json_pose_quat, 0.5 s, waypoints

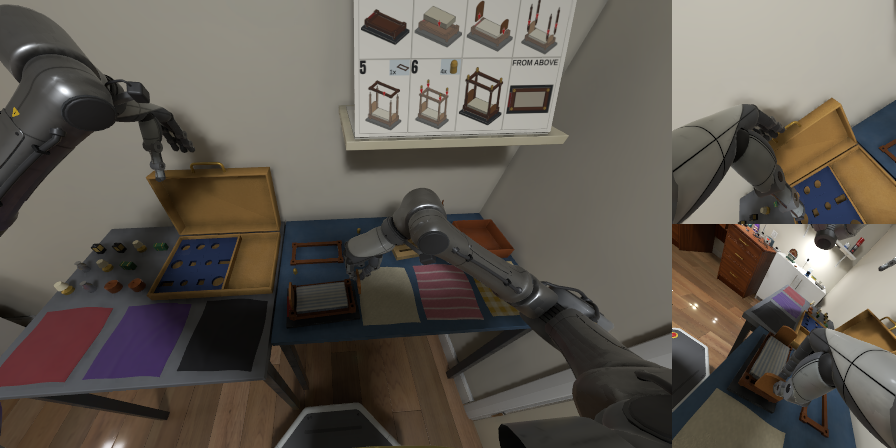R 448 -84 125, 0 5 -100, -2 100 5, 0, tips 17 42 134, 18 59 135, 7 49 68, -11 47 60. L 619 320 372, 0 0 -100, -100 0 0, 104, tips 9 10 133, 25 -112 135, 7 -113 135, -11 -113 131. Base. Head -4 45. Camera 136 -5 631, 70 -5 -71, -7 -100 0
{"right": {"position": [0.448, -0.084, 0.125], "rotation": [0.002, -0.008, 1.000, 0.024], "gripper": 0.000, "thumb": [0.017, 0.042, 0.134], "index": [0.018, 0.059, 0.135], "middle": [0.007, 0.049, 0.068], "ring": [-0.011, 0.047, 0.060]}, "left": {"position": [0.619, 0.320, 0.372], "rotation": [0.001, 0.708, -0.707, -0.001], "gripper": 0.104, "thumb": [0.009, 0.010, 0.133], "index": [0.025, -0.112, 0.135], "middle": [0.007, -0.113, 0.135], "ring": [-0.011, -0.113, 0.131]}, "base": [0.000, 0.000, 0.000], "head": [-0.069, 0.785]}

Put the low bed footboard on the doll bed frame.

{"right": {"position": [0.444, -0.064, 0.106], "rotation": [0.001, -0.030, 0.999, 0.028], "thumb": [0.018, 0.057, 0.128], "index": [0.020, 0.043, 0.129], "ring": [-0.011, 0.046, 0.061]}, "left": {"position": [0.619, 0.319, 0.372]}, "base": [0.000, 0.000, 0.001]}
